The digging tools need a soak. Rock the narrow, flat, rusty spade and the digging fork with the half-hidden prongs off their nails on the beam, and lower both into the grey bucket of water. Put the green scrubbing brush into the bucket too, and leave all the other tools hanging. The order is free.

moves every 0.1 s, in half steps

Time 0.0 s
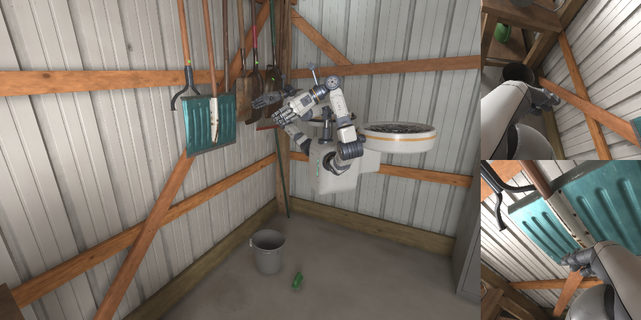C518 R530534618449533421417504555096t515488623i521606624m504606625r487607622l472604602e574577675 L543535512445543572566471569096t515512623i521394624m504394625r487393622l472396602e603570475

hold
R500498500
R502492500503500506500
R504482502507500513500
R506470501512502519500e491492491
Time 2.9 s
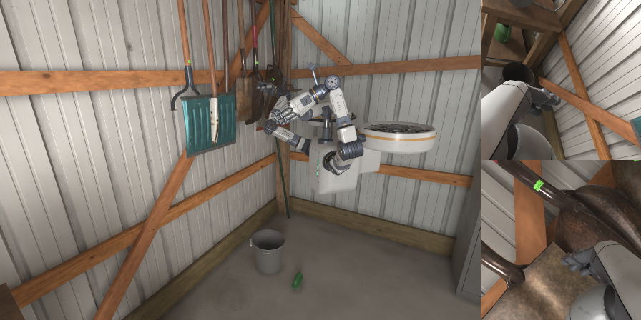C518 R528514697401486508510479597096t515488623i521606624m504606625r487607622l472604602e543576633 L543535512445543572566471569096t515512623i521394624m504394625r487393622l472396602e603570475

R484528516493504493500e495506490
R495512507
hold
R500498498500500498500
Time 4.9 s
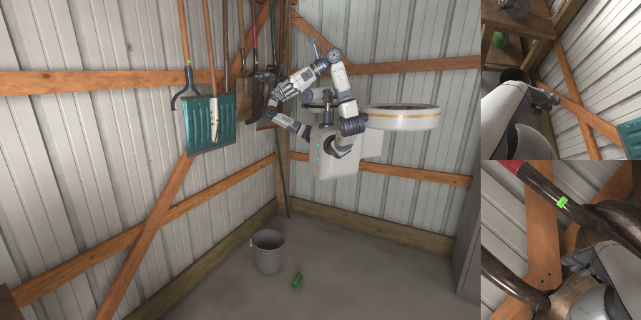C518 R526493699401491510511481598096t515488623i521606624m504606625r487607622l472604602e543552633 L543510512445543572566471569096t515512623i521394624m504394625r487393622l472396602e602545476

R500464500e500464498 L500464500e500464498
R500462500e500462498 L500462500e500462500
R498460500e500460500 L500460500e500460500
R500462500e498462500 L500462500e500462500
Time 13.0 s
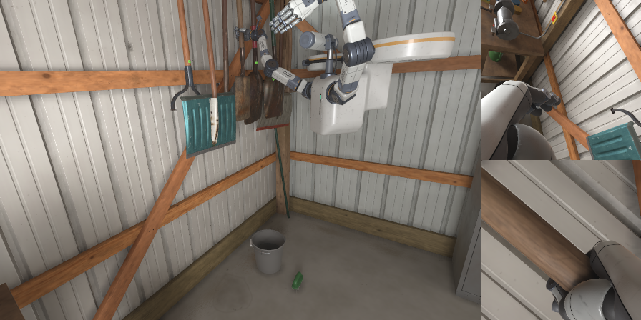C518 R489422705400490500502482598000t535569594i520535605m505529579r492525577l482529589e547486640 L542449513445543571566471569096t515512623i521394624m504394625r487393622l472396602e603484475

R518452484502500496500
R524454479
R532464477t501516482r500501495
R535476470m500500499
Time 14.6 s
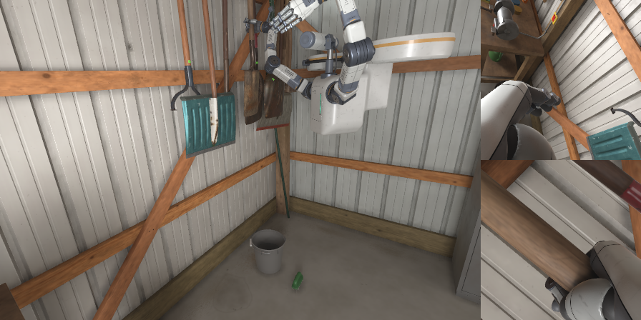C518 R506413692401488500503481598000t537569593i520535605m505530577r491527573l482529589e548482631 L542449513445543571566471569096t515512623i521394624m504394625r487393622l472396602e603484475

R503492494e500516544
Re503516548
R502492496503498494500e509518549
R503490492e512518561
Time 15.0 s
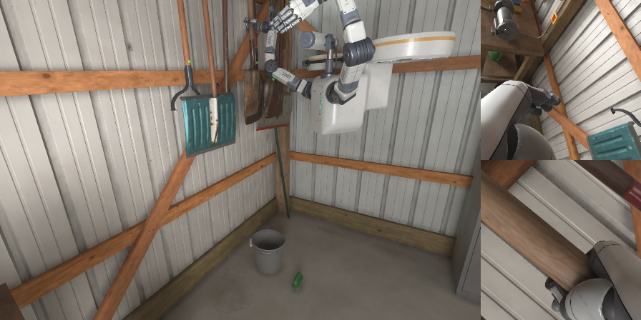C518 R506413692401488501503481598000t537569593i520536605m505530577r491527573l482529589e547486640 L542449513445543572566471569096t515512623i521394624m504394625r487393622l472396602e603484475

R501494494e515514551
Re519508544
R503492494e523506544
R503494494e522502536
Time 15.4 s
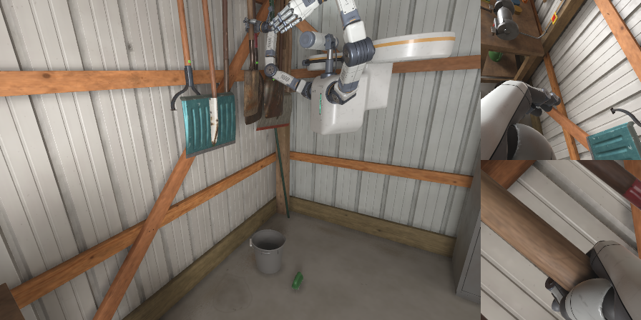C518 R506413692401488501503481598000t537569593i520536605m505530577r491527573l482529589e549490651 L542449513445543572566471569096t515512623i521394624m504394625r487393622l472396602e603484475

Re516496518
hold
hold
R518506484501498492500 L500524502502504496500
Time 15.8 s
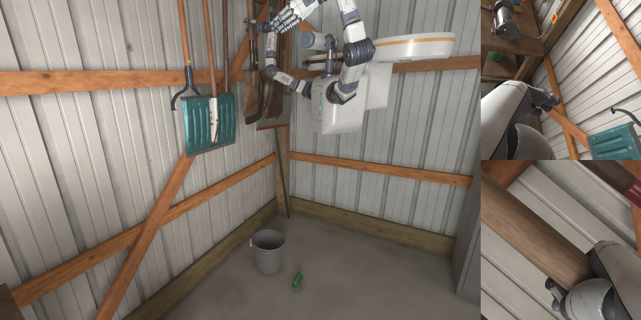C518 R506413692401488500503481598000t537569593i520536605m505530577r491527573l482530589e550491654 L542449513445543572566470569096t515512623i521394624m504394625r487393622l472396602e603484475

R534524474499498492500 L497550510501508492500
R531544471497498492500t502517481 L495570515501512490500
R517560472497498490500 L496582517503514488500
R500576476497496490500 L492592521502514484500
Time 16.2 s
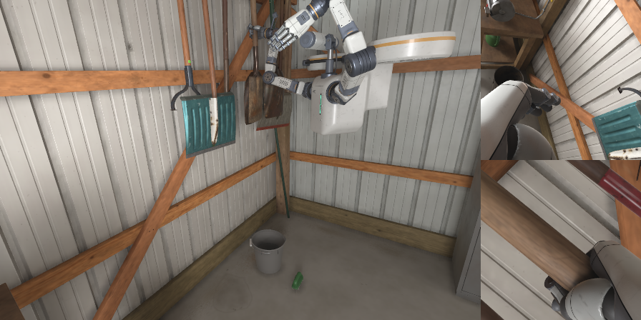C518 R512425687401489500501484599000t538569592i520536605m505530577r491527573l482530589e547500655 L541466518456546577570463562096t515512623i521394624m504394625r487393622l472396602e603492470

R486586479497494492500 L490596523502516484500
R476594482499494492500 L491598525502516484500e514542480
R472594485499494494500 L492598525502516484500
R472590485499494494500 L492596523502516484500
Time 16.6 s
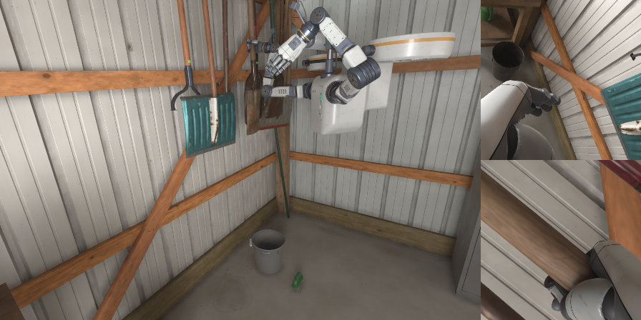C518 R506447683401489496497486599000t538569592i520536605m505530577r491527573l482530589e543521656 L539488524472549582571453552096t515512623i521394624m504394625r487393622l472396602e605501466

R472592483499494494500 L492598523502516484500
R472590483499494494500 L492598523500516484500
R472590483499494494500 L491598525500516484500
R474590485499494494500 L491598525502516484500
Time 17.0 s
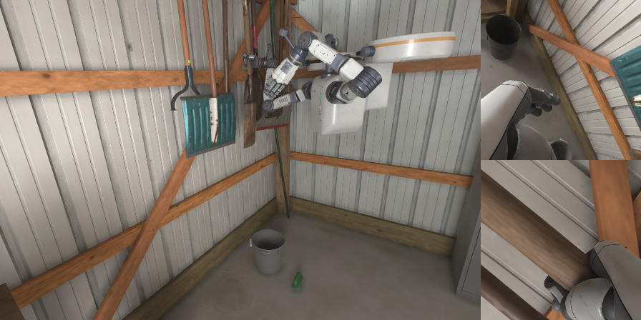C518 R499470680401489491493487599000t538569592i520536605m505530577r491527573l482530590e545544650 L537510531489550586571444542096t515512623i521394624m504394625r487393622l472396602e606509464

R476588484499494494500e528580477 L492598525502516484500
R484576484499490494500e533570485 L492596525503516486500
R496570482501486494500 L492598525503516486500
R514556484501480494500 L492598525503516486500e478510504
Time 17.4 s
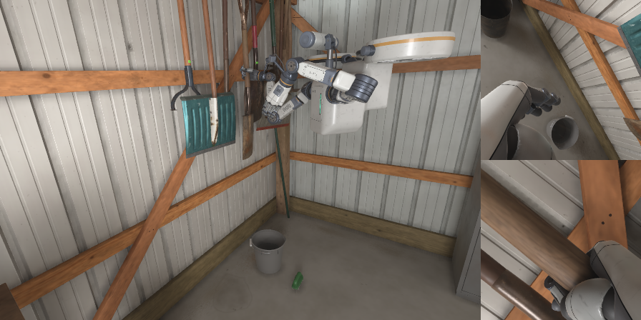C518 R496489677402489483484489598000t538569592i520536605m505530577r491527573l482530590e553562644 L535532537506549587568434532096t515512623i521394624m504394625r487393622l472396602e603513464

R527544485501474492500 L492598525502516484500
R541536486503470492500 L491598527500514484500
R547530483505466489500 L491598527501514486500
R549526483505464489500 L491596525503516486500
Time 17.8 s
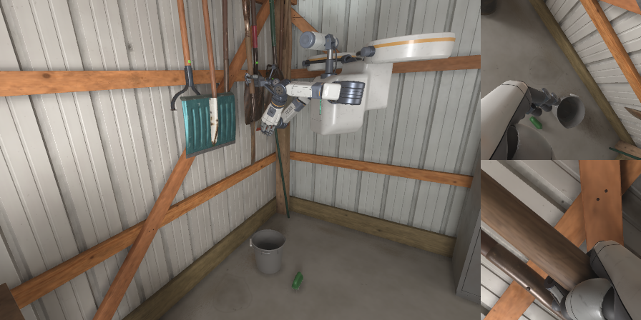C518 R505499673409490461462489592000t538569592i520536606m505530577r491527573l482530590e561570644 L533554543522546586563426523096t515512623i521394624m504394625r487393622l472396602e595517466

R551526483505464491500 L491598525502516484500
R550528481505464491500 L491598527502514484500
R548526481505464491500 L491596527503514486500e447532528
R549528483505464491500 L491594527503514486500e447534532
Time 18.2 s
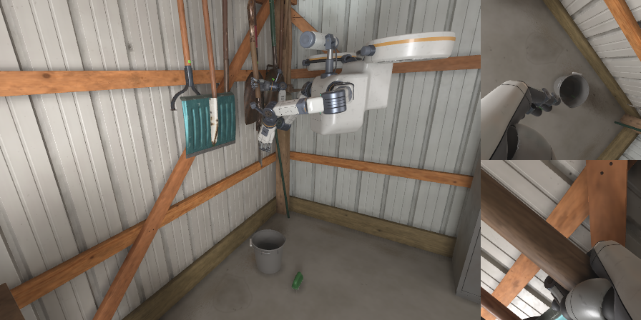C518 R516507669422491438439488579000t538569592i520536606m505530577r491527573l482530590e566573646 L532575550538540583556418514096t515512623i521394624m504394625r487393622l472396602e583524471

R549528483505464491500 L492586525501512488500e449536535
R549530483505464491500 L494576521501512488500e459532532
R547528483505464493500e537508530 L495558515501508492500
R546528481507464493500e558514536 L499534506500504496500
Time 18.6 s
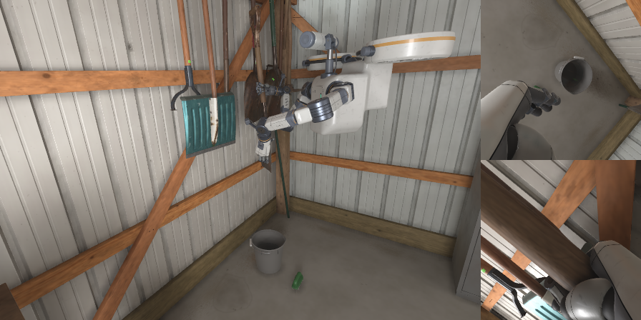C518 R527515665440492420421489560000t538569592i520536606m505530577r491527573l482530590e572576647 L530591554548536580550414509096t515512623i521394624m504394625r487393622l472396602e574531478

R543524484507466493500e564512538
R537520486507470493500e560506534 L502500498
R529514487507476493500e551502529
R517504490507486493500e530498523
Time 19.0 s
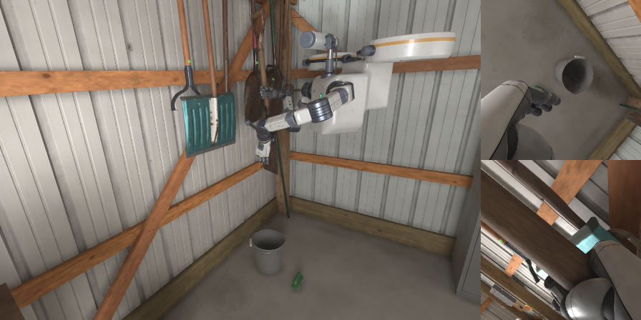C518 R535521663456493410411490544000t538569592i520536606m505530577r491527573l482530590e584579651 L530591554548536580550414509096t515512623i521394624m504394625r487393622l472396602e573532478

hold
hold
hold
hold
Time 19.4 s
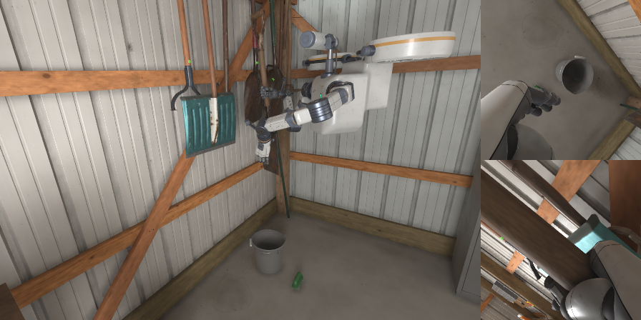C518 R535520663457493410411490544000t538569592i520536606m505530577r491527573l482530590e585579652 L530591554548536580550414509096t515512623i521394624m504394625r487393622l472396602e573532478

R502492498512498495500
L502498496
R502492498510500495500
L502498496
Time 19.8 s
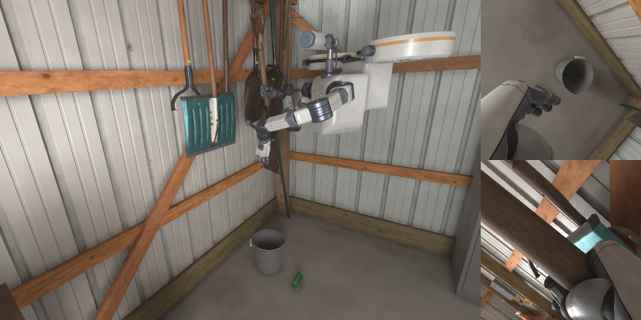C518 R535520663457495410410490543000t538569592i520536606m505530577r491527573l481530590e585578653 L530591554548536580550414509096t515512623i521394624m504394625r487393622l472396602e573532478

hold
R504494496508500495500
hold
R502496498 L502502498
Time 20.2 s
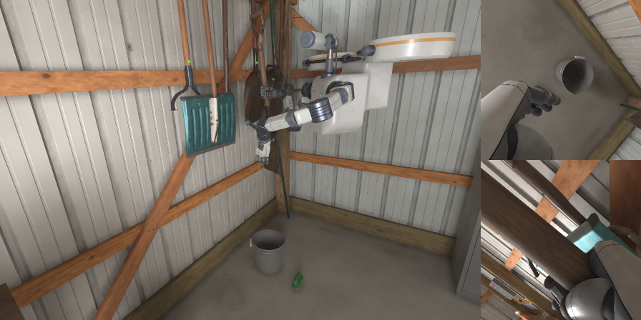C518 R535521663457495410410490543000t538569592i520536606m505530577r491527573l481531590e585578653 L530591554548536580550414509096t515512623i521394624m504394625r487393622l472396602e573532478

R502500498e499506508 L502508498e500512500
R502510498510500497500e499516508 L502518500e500520500
R502518498e501526510 L502526498e500528500
R502526498e505532508 L502532498e500534500
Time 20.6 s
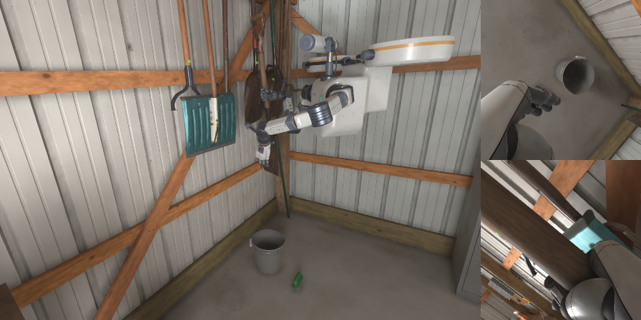C518 R535525663457496410410490543000t538569592i520536606m505530577r491527573l481531590e585582653 L530595554548536580550414509096t515512623i521394624m504394625r487393622l472396602e573536478

R502534498e506536503 L502542498e500538502
R502536498e506536503 L502542498e498538502
R502530498e505534508 L502536498e498534500
R504524498e503532512 L502532498e500534500
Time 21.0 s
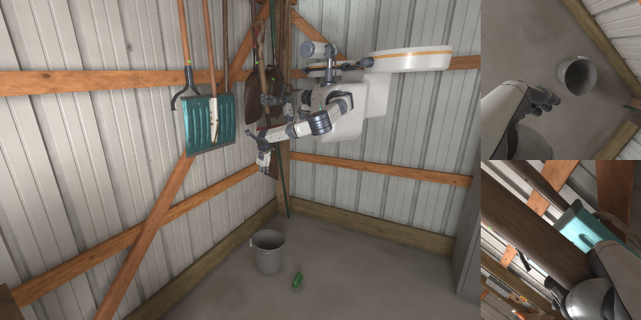C518 R535534663457496410410490543000t538569592i520536606m505530577r491527573l481531590e585590652 L530604554548536580550414509096t515512623i521394624m504394625r487393622l472396602e573544478

R504524498510500495500e503532510 L502532498e500534500
R502522498e503530512 L502530498e500532500
R502524498e503530510 L502532498e498532500
R502522498e503530512 L502530500e498530500
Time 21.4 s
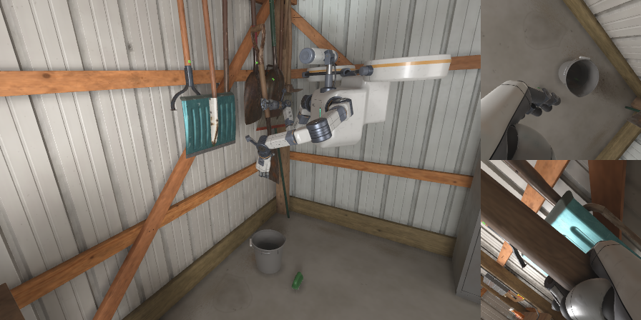C518 R535541663457496410410490543000t538569592i520536606m505530577r491527573l481531590e585597652 L531611554548536580550414509096t515512623i521394624m504394625r487393622l472396602e573551478

R502524498e503532510 L502532498e498532500
R502522498e503532510 L502528498e500532500
R502526498e503532508 L502532498e500532500
R502526498e503532510 L502532498e498532500
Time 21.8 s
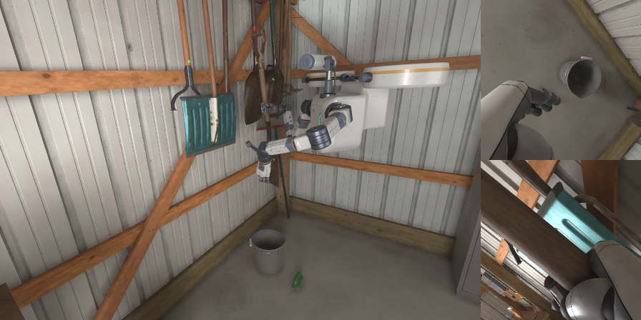C518 R535549663457496410410490543000t538569592i520536606m505530577r491527573l481531590e585604652 L531619554548536580550414509096t515512623i521394624m504394625r487393622l472396602e573558478

R502524498e503532512 L500530498e498532500
R502524498e505532512 L502532498e500534500
R502522498e505530510 L502532498e500532500
R502524498e503530510 L502532498e500532500
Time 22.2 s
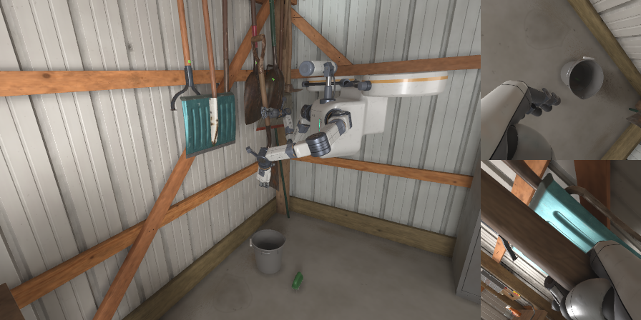C518 R535555663457496410410490543000t538569592i520536606m505530577r491527573l481531590e585611652 L531626554548536580550414509096t515512623i521394624m504394625r487393622l472396602e573565478

R502522498e503530510 L502530498e498532500
R502520498e503530512 L502528500e498530500
R504524498e503532510 L502530498e498532500
R502528498e505534508 L502534498e498534500
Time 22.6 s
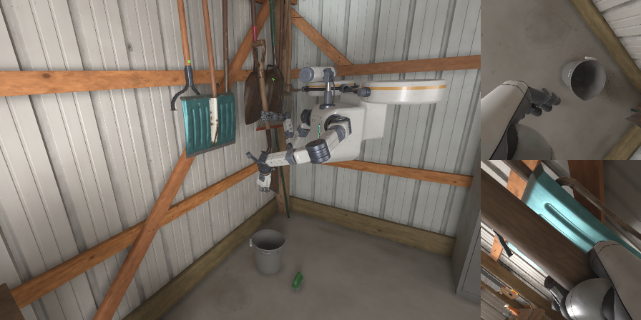C518 R535563662457496410410490543000t538569592i520536606m505530577r491527573l481531590e585618652 L531632554548536580550414509096t515512623i521394624m504394625r487393622l472396602e573572478

R502524498e503532510 L500532498e500532500
R502524498e503532512 L500532498e498532500
R502524500e503532512 L502530498e500534500
R502524500e503530512 L502530500e500532500
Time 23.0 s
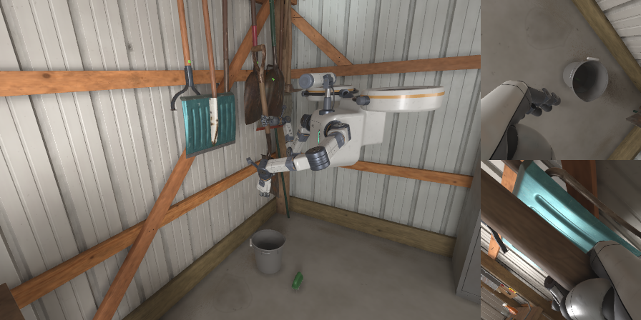C518 R535570663457496410410490543000t538569592i520536606m505530577r491527573l481531590e585625652 L531640554548536580550414509096t515512623i521394624m504394625r487393622l472396602e573579478

R502526498e503532510 L502534500e498532500
R502526498e505534510 L502534498e498534500
R502526498e505534510 L502534498e500534500
R502524498e503532510 L502532498e500534500
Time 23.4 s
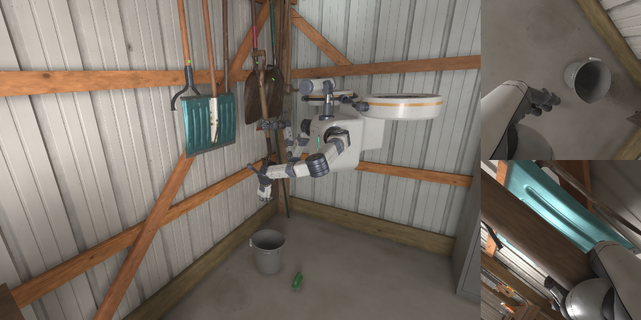C518 R535577663457496410410490543000t538569592i520536606m505530577r491527573l481531590e585633652 L531647554548536580550414509096t515512623i521394624m504394625r487393622l472396602e573587478

R502524498e503532510 L502530498e500534500
R502524498e503532510 L500532498e500532500
R502524498e503532510 L500532498e498532500
R502516498e501528514 L502524500e500528498
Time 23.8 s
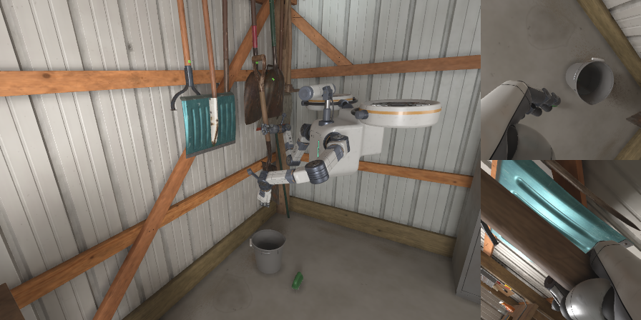C518 R535584662457496410410490543000t538569592i520536606m505530577r491527573l481531590e585640652 L530654554548536580550414509096t515512623i521394624m504394625r487393622l472396602e573594478

R502508498e502522518 L502516500e500524498
R502498498e503514512
Re505504508
hold
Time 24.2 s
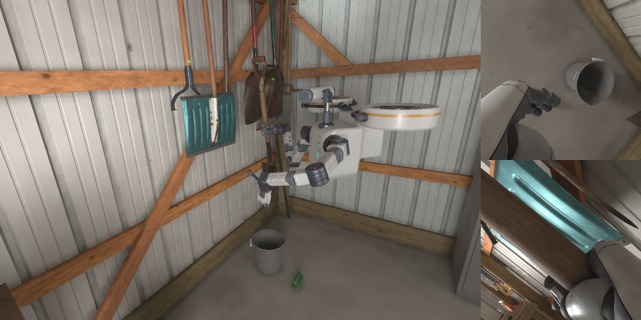C518 R535585662457496410410490543000t538569592i520536606m505530577r491527573l481531590e585643653 L530655554548536580550414509096t515512623i521394624m504394625r487393622l472396602e574597478

hold
hold
hold
R502498500e503506510 L502504498e500504500
R502506500e503514510 L502512498e500512500
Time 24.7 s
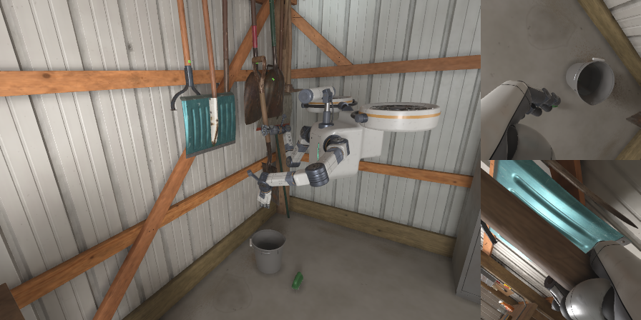C518 R535586662457496410410490543000t538569592i520536606m505530577r491527573l481531590e585643653 L531656554548536580550414509096t515512623i521394624m504394625r487393622l472396602e573597478

R502514498e503522510 L500520498e500522500
R502522498e503528510 L500530498e500530500
R502530498e505534506 L502538498e498536500
R502536498e506536501 L502544500e498538502
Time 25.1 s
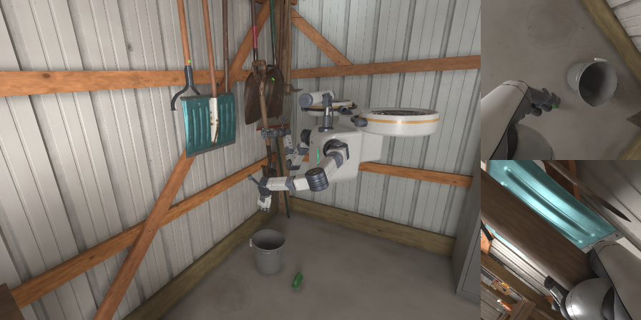C518 R535592662457496410410490543000t538569592i520536606m505530577r491527573l481531590e585649652 L531662554548536580550414509096t515512623i521394624m504394625r487393622l472396602e573603478

R502530498e505534506 L502538500e498534502
R502526500e505532510 L502532498e500532500
R502522500e503530512 L502530498e500532500
R502524498e503530510 L500530498e500532500
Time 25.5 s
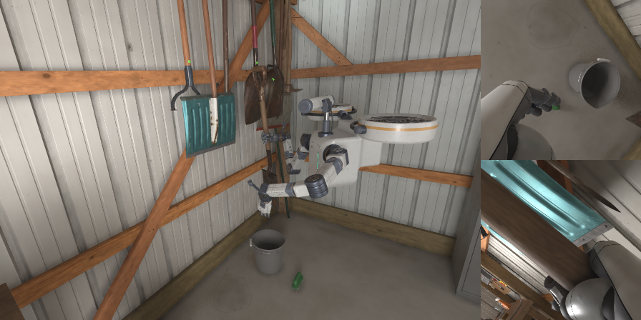C518 R535600663457496410410490543000t538569592i520536606m505530577r491527573l481531590e585657652 L531670554548536580550414509096t515512623i521394624m504394625r487393622l472396602e573611478

R502524498e503532510 L500532500e498532500
R502524498e505532510 L502532500e498532500
R502524498e503532512 L502532500e500532500
R500524498e503532510 L502532498e500534500
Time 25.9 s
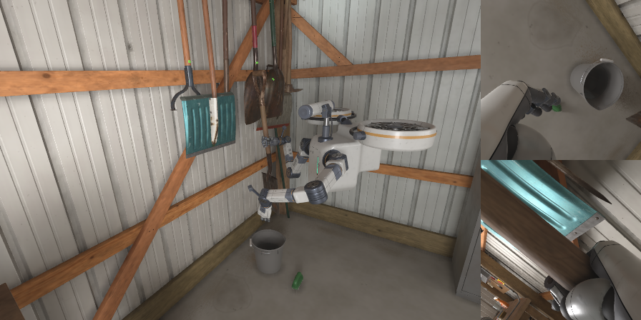C518 R535607662457496410410490543000t538569592i520536606m505530577r491527573l481531590e585664652 L531677554548536580550414509096t515512623i521394624m504394625r487393622l472396602e573618479

R500524498e503532510 L502530498e500532500
R502526500e505532510 L500532498e500532500
R502524500e503532510 L500532498e498532500
R502524498e503532512 L502530500e500532500
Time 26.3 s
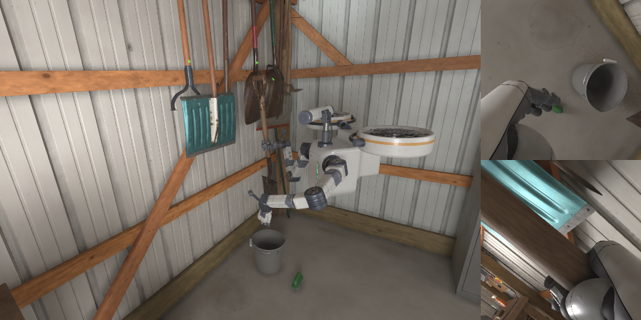C518 R535615663457496410410490543000t538569592i520536606m505530577r491527573l481531590e585671652 L531685554548536580550414509096t515512623i521394624m504394625r487393622l472396602e573625479

R502524498e503532510 L502532500e500534500
R502524498e505532510 L500532498e500534500
R502522500e503530510 L500530498e498530500
R502526498e503532510 L502532500e498532500
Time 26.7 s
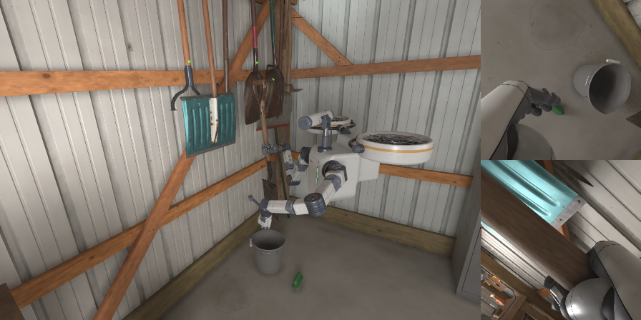C518 R535622662457496410410490543000t538569592i520536606m505530577r491527573l481531590e585678652 L531692554548536580550414509096t515512623i521394624m504394625r487393622l472396602e573632479

R502524500e503532510 L502532500e500534500
R500526498e505532510 L500532498e500532500
R502524498e503532510 L500530498e500532500
R502524498e503532510 L502532500e500532500
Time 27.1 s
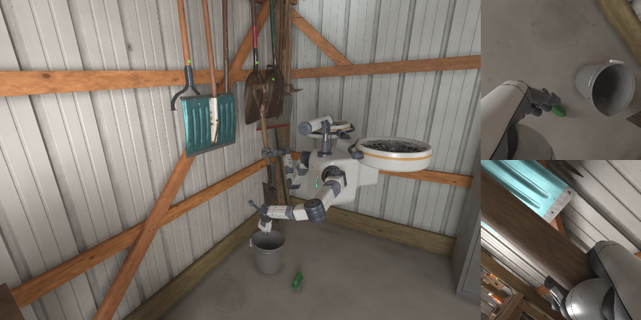C518 R535629662457496410410490543000t538569592i520536606m505530577r491527573l481531590e585686652 L530699554548536580550414509096t515512623i521394624m504394625r487393622l472396602e573640479

R502524500e503532510 L502534500e500532500
R502524500e505532510 L500532498e500532500
R502526500e505532510 L500532498e500532500
R500522498e503530510 L502530498e500530500
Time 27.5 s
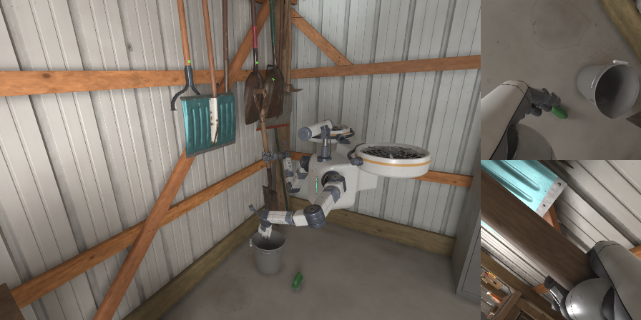C518 R535636662457496410410490543000t538569592i520536606m505530577r491527573l481531590e585693652 L531706554548536580550414509096t515512623i521394624m504394625r487393622l472396602e573647479

R500522498e503530512 L502528500e500530500
R502524498e503532510 L500530500e500532500
R502524500e503532510 L500532498e500534500
R502522500e503530510 L500530498e500532500
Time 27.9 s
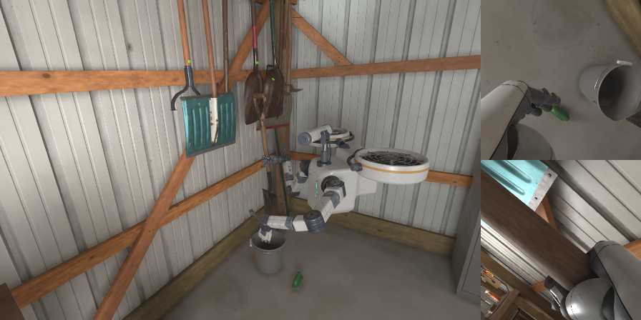C518 R535643662457496410410490543000t538569592i520536606m505530577r491527573l481531590e585700652 L531713554548536580550414509096t515512623i521394624m504394625r487393622l472396602e573654479

R502522500e503530512 L502530500e500530500
R502522498e503532512 L502530500e500530500
R500518498e501530514 L500526498e500530498
R500510498e502522518 L500516498e500522498
